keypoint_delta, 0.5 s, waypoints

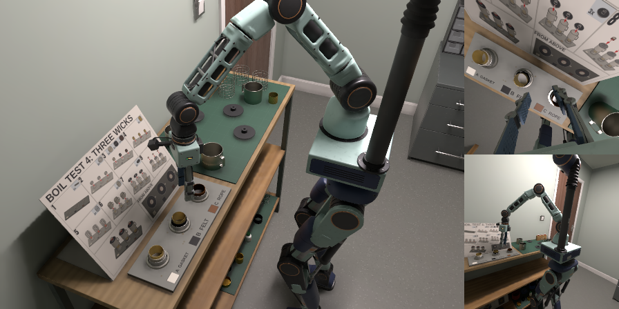R -134 893 848, -4 100 -3, -38 1 93, 55. Base. Camera 1004, 0 67 74, 100 0 0

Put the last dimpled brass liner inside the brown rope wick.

R559493669473499494526499515 B500500500
